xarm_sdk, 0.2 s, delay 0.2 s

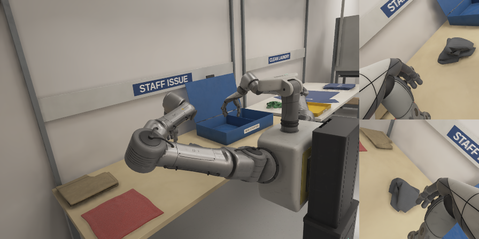R 508 -235 1133, 0 0 -100, 95 31 0, 60, tips 12 13 134, 25 89 136, 6 89 135, -11 89 131. L 509 236 1133, 0 0 -100, -95 31 0, 61, tips 12 -12 134, 25 -89 136, 7 -89 136, -11 -89 132. Base. Camera -329 876 1549, 74 -61 -29, -66 -74 -11
right.set_servo_cartesian([508.0, -235.5, 1132.9, 179.9, 0.0, 107.8])
right.set_gripper_position(490)
right.move_thumb(12.4, 12.8, 134.0)
right.move_index(24.8, 88.7, 135.5)
right.move_middle(6.4, 89.0, 135.1)
right.move_ring(-11.1, 89.3, 131.2)
left.set_servo_cartesian([509.2, 235.6, 1133.2, 180.0, 0.2, -108.1])
left.set_gripper_position(496)
left.move_thumb(12.3, -12.4, 133.8)
left.move_index(25.3, -89.1, 135.8)
left.move_middle(6.7, -89.3, 135.6)
left.move_ring(-11.2, -89.4, 131.6)
base.move(0.0, 0.0, 0.0)

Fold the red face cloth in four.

right.set_servo_cartesian([508.3, -235.0, 1132.9, 179.9, 0.0, 107.8])
right.set_gripper_position(489)
right.move_thumb(12.1, 13.4, 134.0)
right.move_index(24.9, 89.1, 135.5)
right.move_middle(6.5, 89.2, 135.1)
right.move_ring(-11.2, 89.5, 131.2)
left.set_servo_cartesian([509.5, 236.0, 1133.0, 180.0, 0.2, -108.1])
left.set_gripper_position(498)
left.move_thumb(12.2, -12.7, 133.8)
left.move_index(25.3, -88.9, 135.8)
left.move_middle(6.7, -89.5, 135.7)
left.move_ring(-11.2, -89.2, 131.6)
base.move(-13.1, 125.3, 0.1)
